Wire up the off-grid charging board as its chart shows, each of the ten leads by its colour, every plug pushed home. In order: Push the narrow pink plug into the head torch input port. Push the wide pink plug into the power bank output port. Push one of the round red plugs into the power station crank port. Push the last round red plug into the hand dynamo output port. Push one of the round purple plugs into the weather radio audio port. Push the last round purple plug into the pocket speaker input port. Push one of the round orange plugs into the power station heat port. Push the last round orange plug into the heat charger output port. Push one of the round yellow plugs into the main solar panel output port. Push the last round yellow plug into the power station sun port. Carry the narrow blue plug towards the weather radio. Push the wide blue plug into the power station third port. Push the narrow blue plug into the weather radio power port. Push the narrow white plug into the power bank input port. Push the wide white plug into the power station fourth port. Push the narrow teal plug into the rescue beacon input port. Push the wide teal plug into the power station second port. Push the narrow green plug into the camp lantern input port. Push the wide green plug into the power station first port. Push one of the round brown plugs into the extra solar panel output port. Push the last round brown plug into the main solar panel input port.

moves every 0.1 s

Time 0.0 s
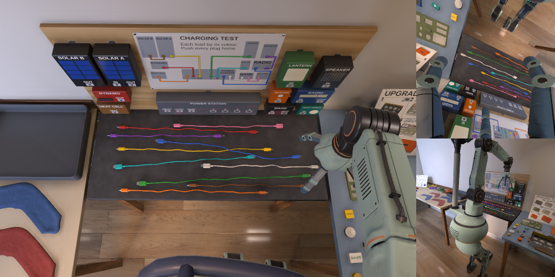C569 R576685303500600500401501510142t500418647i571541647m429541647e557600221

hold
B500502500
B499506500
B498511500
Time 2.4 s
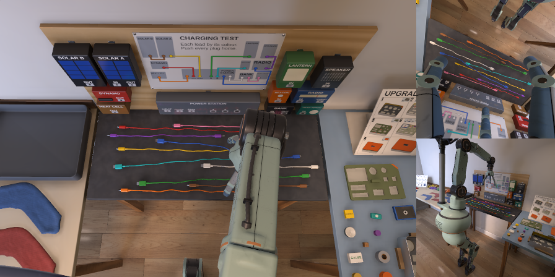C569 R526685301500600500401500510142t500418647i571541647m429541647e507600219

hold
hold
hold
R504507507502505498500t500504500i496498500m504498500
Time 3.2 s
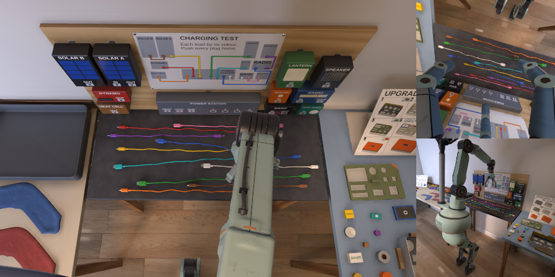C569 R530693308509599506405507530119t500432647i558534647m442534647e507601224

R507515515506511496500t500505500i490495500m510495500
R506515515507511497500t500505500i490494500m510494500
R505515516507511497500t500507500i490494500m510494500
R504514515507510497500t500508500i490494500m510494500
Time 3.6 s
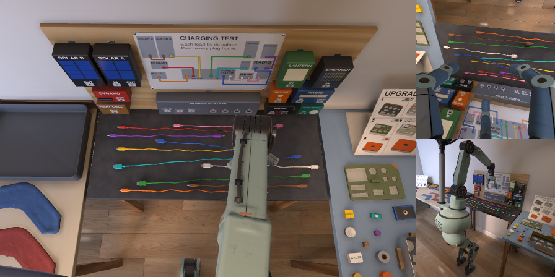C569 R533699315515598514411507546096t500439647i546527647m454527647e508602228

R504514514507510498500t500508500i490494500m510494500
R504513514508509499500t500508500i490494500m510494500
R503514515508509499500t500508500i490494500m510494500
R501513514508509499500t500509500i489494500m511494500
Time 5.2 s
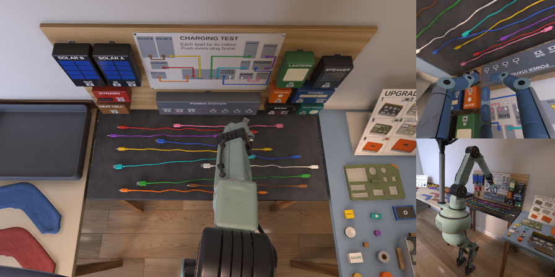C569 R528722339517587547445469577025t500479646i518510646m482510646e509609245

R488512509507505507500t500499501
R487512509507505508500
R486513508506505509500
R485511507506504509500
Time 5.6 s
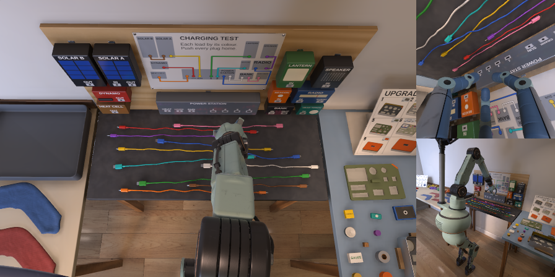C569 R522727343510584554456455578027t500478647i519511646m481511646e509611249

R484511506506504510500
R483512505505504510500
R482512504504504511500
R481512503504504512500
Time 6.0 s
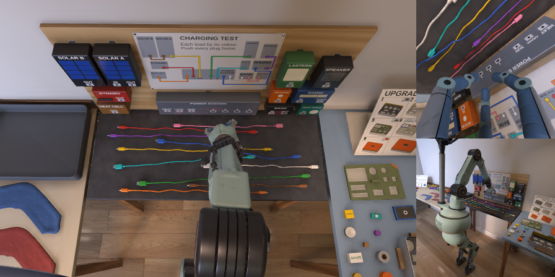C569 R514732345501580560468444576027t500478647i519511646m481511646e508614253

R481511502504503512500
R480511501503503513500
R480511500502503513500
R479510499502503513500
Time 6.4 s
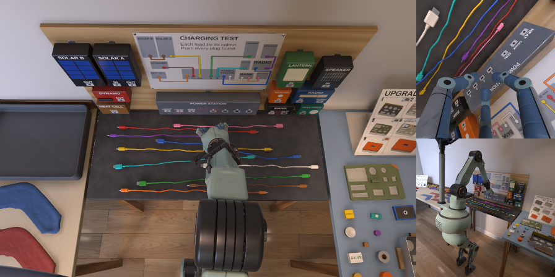C569 R505736346489577563484436575028t500478647i519511646m481511646e508616256

R478510498501503513500
R478510497500502514500
R478509496500502515500
R478509495499502515500
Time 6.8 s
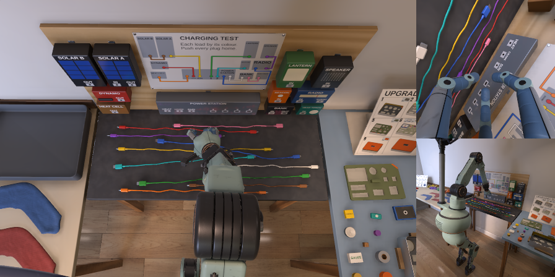C569 R495740345476573564501434575028t500478647i519511646m481511646e507619260

R477508494499502515500
R477508493498502515500
R477508492497502515500
R476507491497502516500
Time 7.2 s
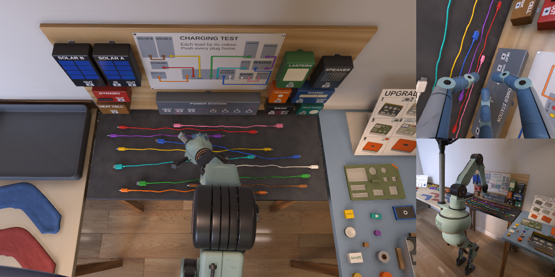C569 R484743341462568563518439577028t500478647i519511646m481511646e507622263

R476506490496502516500
R477505488495502516500
R478505487494501516500
R478505487494501516500
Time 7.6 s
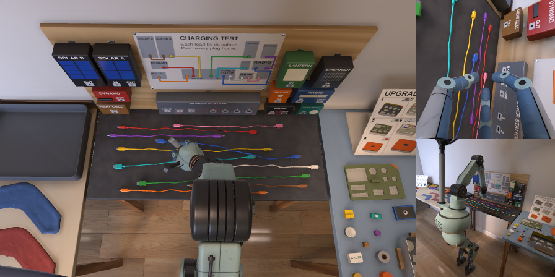C569 R473745336448562559534452581028t500478647i519511646m481511646e506625267

R480503488494501514500
R487502492496500509500
R495501497
hold
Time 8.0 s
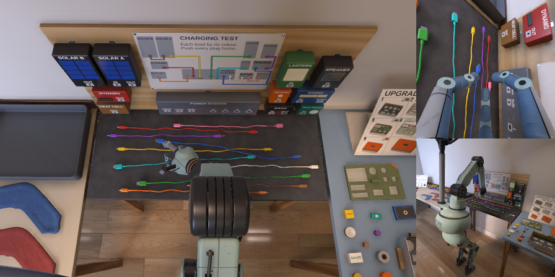C569 R469746333442559556540460583028t500478647i519511646m481511646e505627269

R500500500500500501500
hold
hold
hold
R501491502500497500500t500498500i502501500m499501500
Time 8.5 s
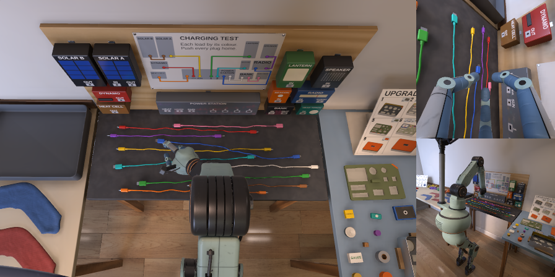C569 R469746333442559556540460583028t500478647i519511646m481511646e505627269

R503484506500495500500
R510490518500494500500
R517503531500494500500
R521514538500493500500
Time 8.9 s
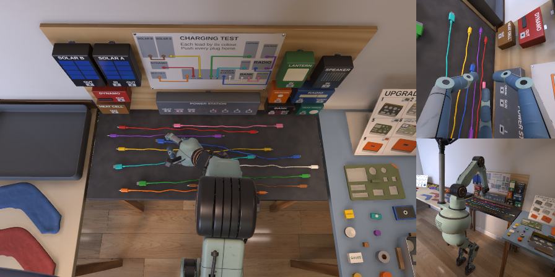C569 R472743340437559551533460586031t500476647i520512646m480511646e509628270

R522520540500492500500
R521524538500493500500
R520526536500493500500
R518527533500494500500
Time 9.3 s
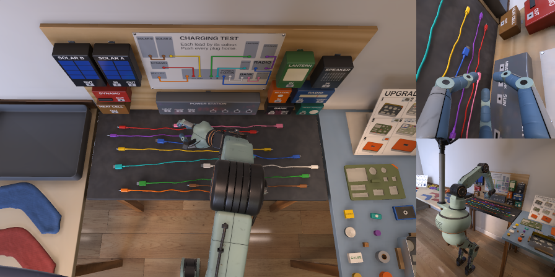C569 R482753357432559543522461589031t500476647i521512646m480512646e516645281

R514526527500495500500
R506523519500495500500
R500520513501496500500
R495516507501497500500
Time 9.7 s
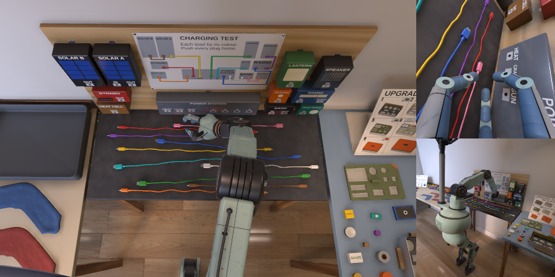C569 R485763366428559537515461591031t500476647i521512646m480512646e519660287

R494513504500498500500
R495508503500499500500
R498503501
R499502500
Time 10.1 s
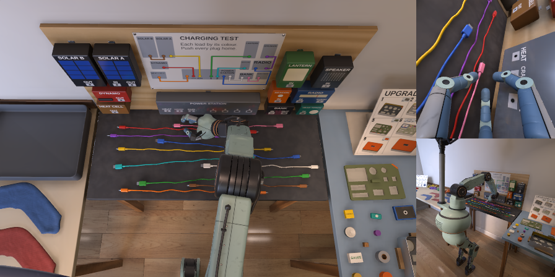C569 R483767367427559536513461591031t500476647i521512646m480512646e518664289

R500501500500499500500
hold
R500500500
hold
hold
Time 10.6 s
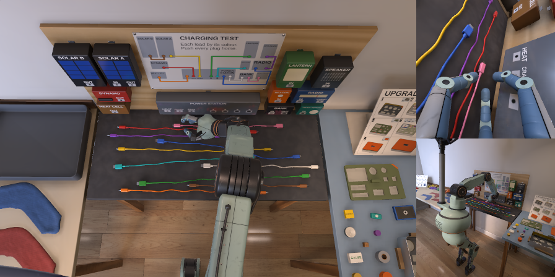C569 R483767367427559535512461591031t500476647i521512646m480512646e518665289

R486502504500499500500
R473504508500498500500
R475506507
R484508504500499500500
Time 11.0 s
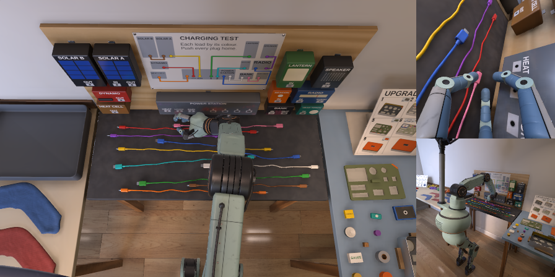C569 R476769369426559533511461592031t500476647i521512646m480512646e514667291

R492509503
R497509502t500505500i496498500m504498500
R499507501
R500505500t500505500i496498500
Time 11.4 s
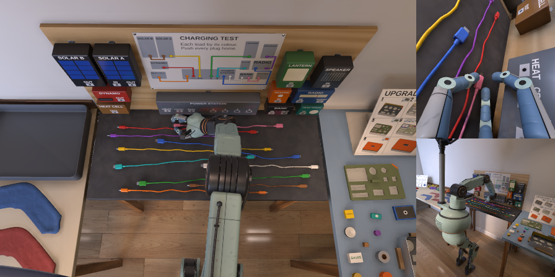C569 R472773370426559533510461592025t500480647i518511647m482510646e512671292

R500502503501502500500t500501500i499499500m500499500
R501501506500504500500t500504498i495497498m504497498
R500500507500505500500t500502500i498499500m502499500
R500500506500504500500t500501500i499499500m501500500
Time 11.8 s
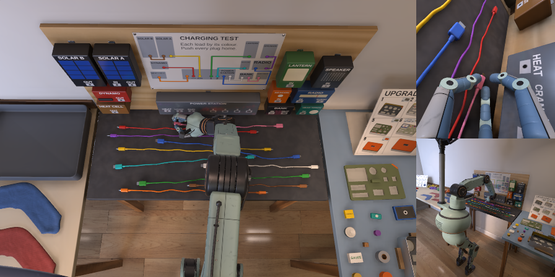C569 R473773372428559536514461591018t500483646i514508646m485508646e512672292

R500499504t500498500i502501500m499501500
R500499501500501500500t500496500i504502500m496502500
Rt500494501i505503501m495503501
R499500500t500495501
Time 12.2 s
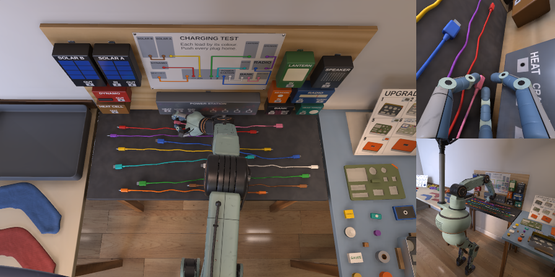C569 R473773373428559538516461591025t500479646i518510646m482510646e512671292

R499502501t500497500
R500503500t500507500i495497500m505497500
R500503500t500513500i489494500m511494500
R500503500t500508500i494497500m506496500
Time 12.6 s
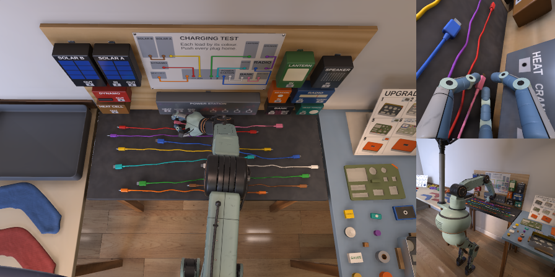C569 R472774373428559538516461591019t500483647i516509647m484509647e512672292

R500502500t500504498i493496497m506496497
R500502500t500505496i492496495m509493494
R500502500t500506496i492495495m509492494
R500502500
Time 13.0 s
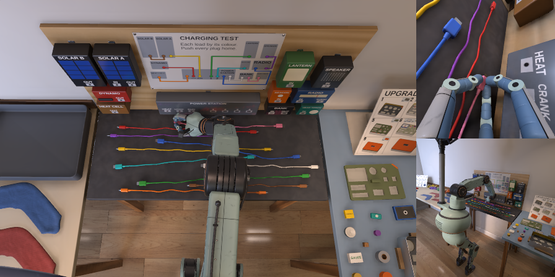C569 R472774373428559538516461591008t500486646i506504643m488509646e512673292

Rt500506497i497498498m508492495
hold
Rm507491495
hold
hold
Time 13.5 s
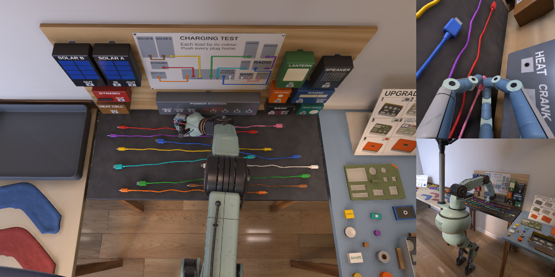C569 R472775373428558538516461591006t500486645i504502641m488509646e512673292

R501495491500502500500t500509495i495497497m512488492
R503488482500505500500t500511494i493496495m514486490
R513485477501506500500t500513494i493496496m515486490
R526486475500506500500m514486490
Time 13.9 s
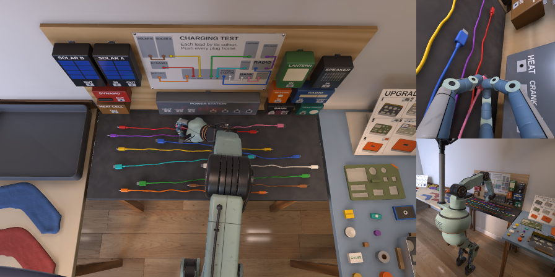C569 R476770366431558544523460589003t500486646i500500640m489509645e512664290

R538487474500507500500
R543488474500507500500
R546488473500507500500
R547488473500507500500t500514493m514485490
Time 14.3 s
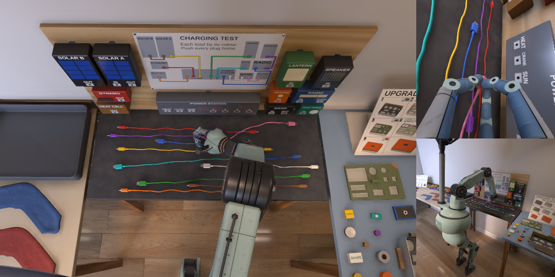C569 R495764354437558551533460586002t500486646i500500640m489508645e522652284

R546489474500507500500
R546488474500508500500
R546488474500508500500
R546488474500507500500
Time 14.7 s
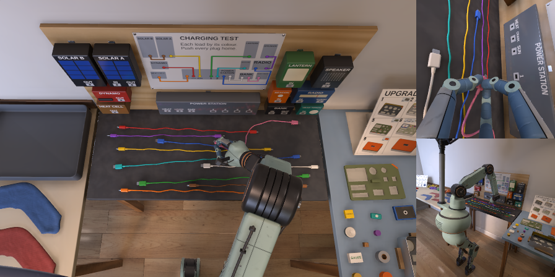C569 R515759343443558559543460581002t500486646i500500640m489508646e532644276

R547488473500507500500t500513493m513484490
R547488473500507500500
R546489474500508500500
R546489474499508500500
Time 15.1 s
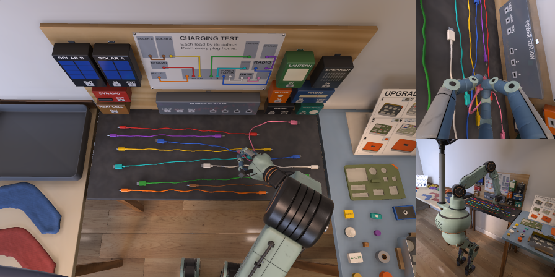C569 R536754331451557565552460575003t500486646i499500639m488508646e542638267

R546489474499507500500
R546488474500507500500
R545488474500508500500i497498497m514484489
R546488474500508500500
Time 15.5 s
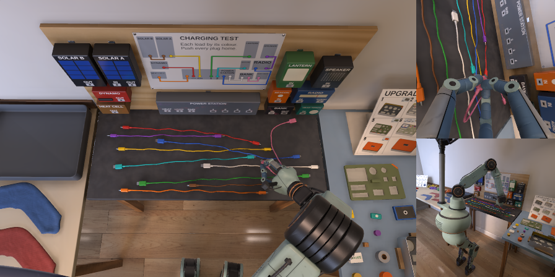C569 R556748319458557570561460569003t500486646i499499639m488507646e551634257

R547488474500508500500
R546489474500507500500
R545488474500507500500i499498499m514483489
R545488474500508500500
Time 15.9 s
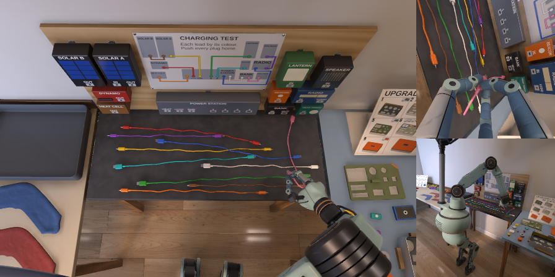C569 R577743308466557575568460561004t500486646i499499639m488507646e558631247

R546488474500508500500
R546489477501508500500
R543494491501510500500
R539499509500512500500
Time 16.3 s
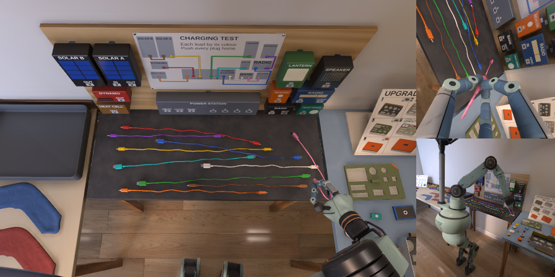C569 R594739300475556579575459553004t500486646i499499639m488507646e564631239

R523506530500512500500
R505512546500510500500
R495515554500509500500
R493515555501509500500i500499500m513483489
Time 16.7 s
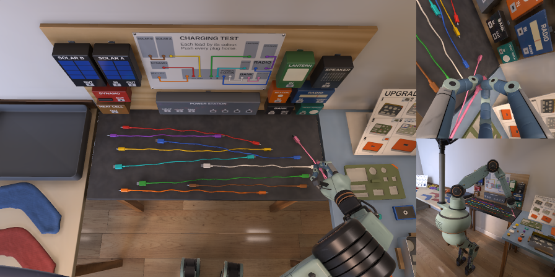C569 R600744321488556582583460540004t500486646i499499639m488507646e563636248

R493515553501509500500
R493515553500508499500
R492516553500508499500i497499498m514484489
R492516554501508500500
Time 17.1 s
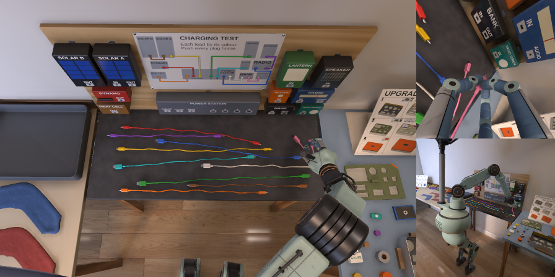C569 R598750341497556583586460531004t500486646i499499639m487507646e559644260

R493514549501508500500
R494513545500508500500i499499499m514483489
R495510536500506500500
R496507527500505500500
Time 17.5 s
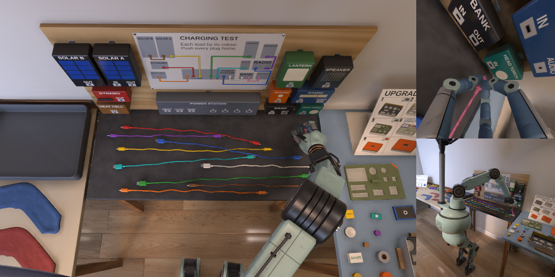C569 R597756361505556583589460521004t500486646i498499639m487507646e555653269

R498505521501504500500
R498505517501504499500
R499503511
R499502506500501500500
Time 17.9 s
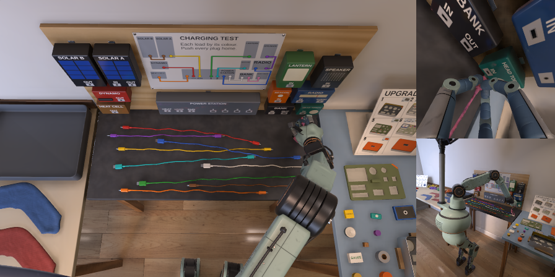C569 R596758367509555583590459517004t500486646i498499638m487507646e553657273

hold
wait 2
Ri498498498m513484489
R500500501
hold
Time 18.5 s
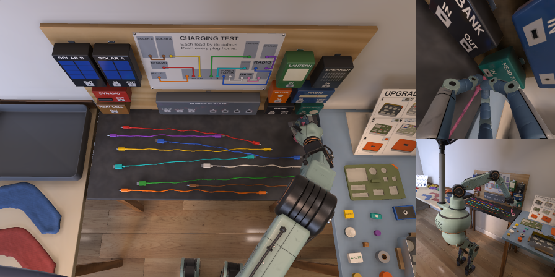C569 R596758368509555583590460517004t500486646i498499638m487507646e553657273

R500500500
Rm514485489
R500500500
R500500505497501499500i498500499
R501500509495503498500
R502500508497502498500
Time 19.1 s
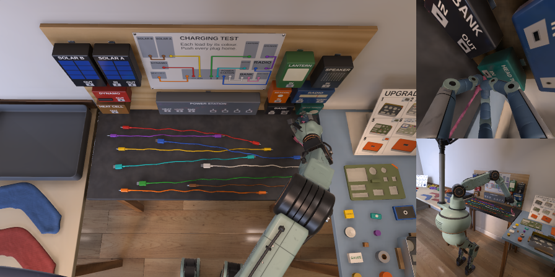C569 R597758369512558580590459516004t500486646i498499638m487507646e551657274

R501502504
R502503503
R502502503
R501502504
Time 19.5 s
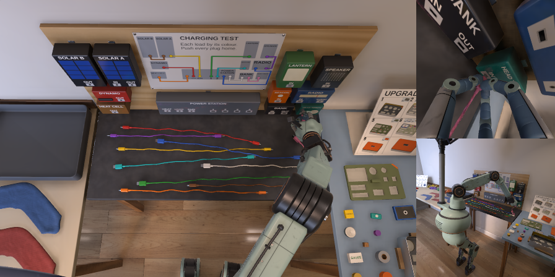C569 R597759371513559580589458517004t500486646i498499638m487507646e552659274

R500501505
R500501506
R500501507
Ri499499499m514486490
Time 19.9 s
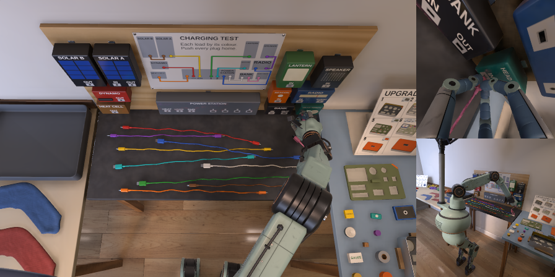C569 R598759371513559580589458516005t500486646i498499638m487506646e551660275

hold
hold
R501502506501496500500t500518490i495497496m518484487
R501502507501494499500i495496496
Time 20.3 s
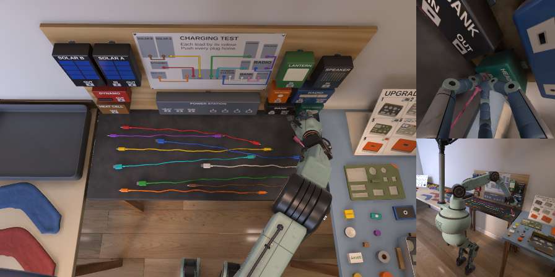C569 R597759372511559580589458518005t500486646i498499637m487506645e552660275

R500502508501503500500m519484487
R498501508501511500500i495496496
R499502508503503500500m519485487
R502503505503493500500
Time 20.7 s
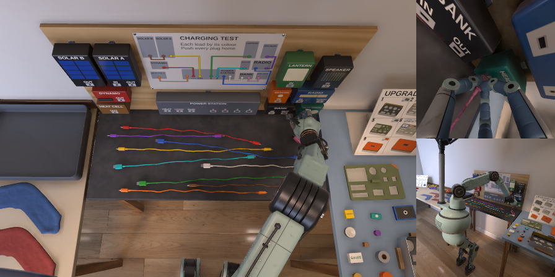C569 R597759373515557580590458513005t500486646i497498637m487506645e551660275

R502502506499496500500
R499501507495504500500
R499501507498503500500
R500502506502499500500
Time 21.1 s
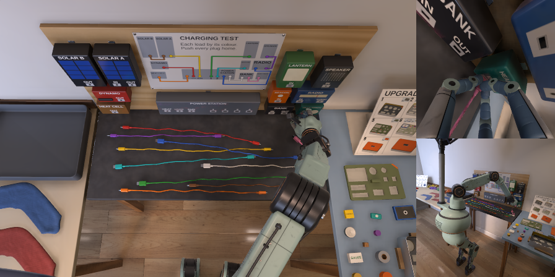C569 R597759373514560579590458516005t500486646i497499637m487507646e551660275

hold
hold
hold
R500502504501500500500t500509496i498498498m510492494
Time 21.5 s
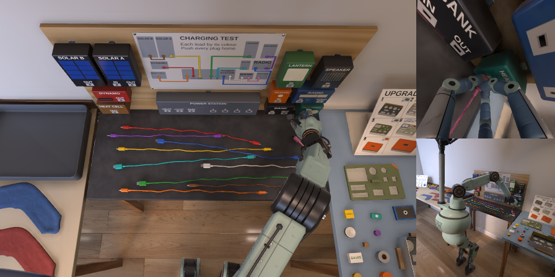C569 R597759373513559580589458516005t500486646i497499637m487507646e551660275

R500502503t500499500i500499500m501500500
R500501502t500498500i502501500m498501500
Rt500496500i504502501m496501500
R500501500m497501500
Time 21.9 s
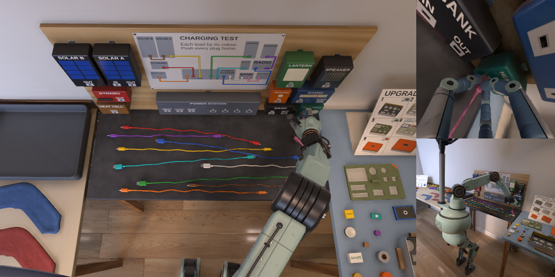C569 R597759373513558580589458516008t500483646i500500637m485509646e551660275

R500500498
R500499496m499500500
R500497494i507504504
R501492489500496500500t500499500i511507506m499501500
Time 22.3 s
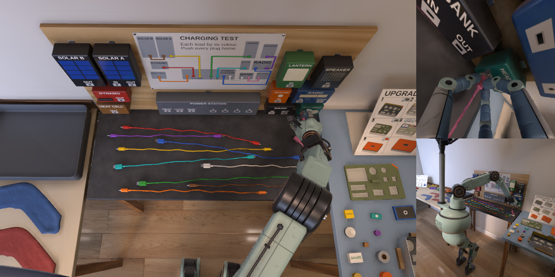C569 R597758371512558580589458517012t500481646i504502640m483509646e551659275

R501486484500492500500t500497501i514508507m498502501
R502480480500489501500i511506505
R503475476500488501500t500495500i510505503m496502500
R506474468499485501500i506504502m497502500
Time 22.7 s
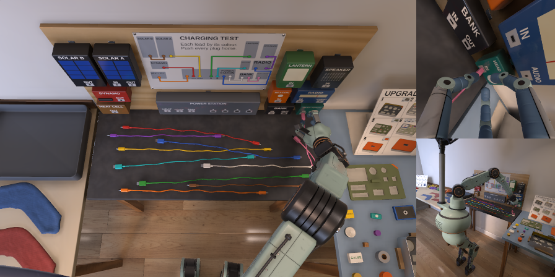C569 R598749361499558582586458531028t500477646i518510646m481511646e555652269

R508479460499482501500t500498500i504503501
R509499456499481501500
R509520458499482501500
R507534467499484502500i501500500
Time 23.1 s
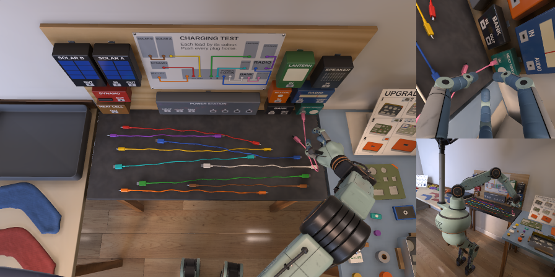C569 R601751344478559578575460552032t500476646i520512646m479512647e563651260

R505537479500486502500
R502532490500488501500
R499523499500490500500
R497516504500493500500
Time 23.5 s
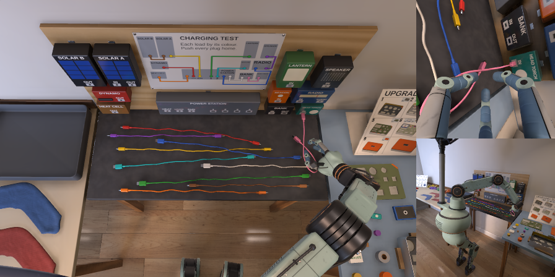C569 R601762340465559573567461563032t500476646i521512646m479512647e571664260

R496513506500494500500
R498508504
R499504502500498500500
hold
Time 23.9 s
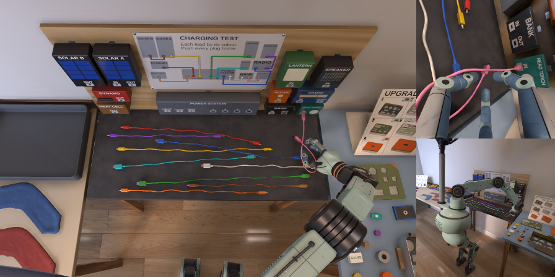C569 R600766341460559571562461568032t500476646i521512646m479512647e572670261

R500501501
hold
hold
hold
R500504505500496500500
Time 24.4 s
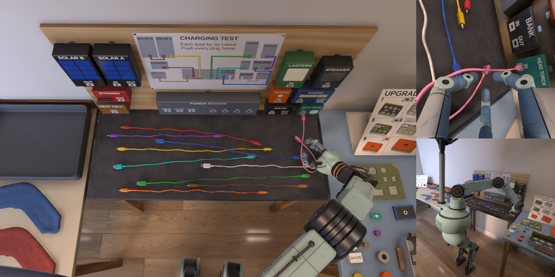C569 R600767342460559571563461568032t500476646i521512646m479512647e572671261

R500508510500492500500
R500510512500491500500
R500510513500491500500
R497509513500492500500
